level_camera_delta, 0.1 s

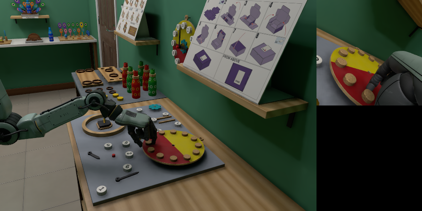R -37 556 862, 31 95 -3, 95 -31 -10, 19, tips 19 30 148, 21 83 150, 8 53 77, -13 50 68. Base. Camera 610, 1 42 91, 100 -2 0

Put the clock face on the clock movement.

R500495500500500499485t504527492i504472491m500501499r500500499
